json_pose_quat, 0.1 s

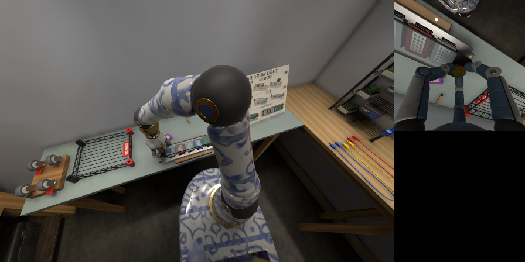R 342 275 76, 0 1 -100, -16 99 1, 22, tips 0 -19 146, 17 10 146, -16 9 146. Base. Camera 12 140 673, 57 -9 -81, -15 -99 0
{"arm": {"position": [0.342, 0.275, 0.076], "rotation": [0.001, -0.082, 0.997, 0.003], "gripper": 0.022, "thumb": [0.000, -0.019, 0.146], "index": [0.017, 0.010, 0.146], "middle": [-0.016, 0.009, 0.146]}, "base": [0.000, 0.000, 0.000]}

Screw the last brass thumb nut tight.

{"arm": {"position": [0.342, 0.275, 0.077], "rotation": [0.002, 0.164, 0.986, 0.002], "gripper": 0.008, "thumb": [0.000, -0.009, 0.141], "index": [0.003, 0.002, 0.138], "middle": [-0.003, 0.002, 0.139]}}
